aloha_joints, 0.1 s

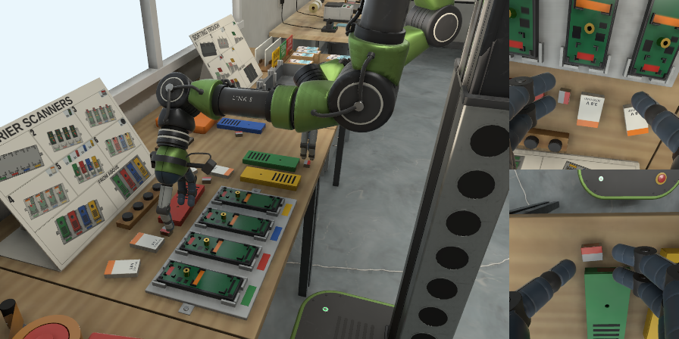R joints -37 -23 99 -34 -98 -56, 256 -166 53, 1 0 -100, -9 100 0, 33, tips 0 -25 146, 12 24 147, -12 24 147. L joints -2 -3 90 -40 -93 -83, 436 280 108, 0 0 -100, -9 100 0, 68, tips 0 43 145, 12 -42 146, -12 -43 146. Torso joints 816. Base. Camera 61 880 623, 28 -81 -52, -95 -33 0
[-0.031, -0.046, 1.578, -0.694, -1.619, -1.452, 0.54, 0.000, 0.043, 0.145, 0.012, -0.042, 0.146, -0.012, -0.043, 0.146, -0.643, -0.404, 1.723, -0.587, -1.704, -0.979, 0.26, 0.000, -0.025, 0.146, 0.012, 0.024, 0.147, -0.012, 0.024, 0.147, 0.816, 0.000, 0.000, 0.000]

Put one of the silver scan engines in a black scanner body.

[-0.031, -0.046, 1.578, -0.694, -1.619, -1.452, 0.54, 0.000, 0.043, 0.145, 0.012, -0.042, 0.146, -0.012, -0.042, 0.146, -0.641, -0.401, 1.717, -0.590, -1.696, -0.986, 0.26, 0.000, -0.026, 0.146, 0.012, 0.025, 0.147, -0.012, 0.024, 0.147, 0.816, 0.000, 0.000, 0.000]
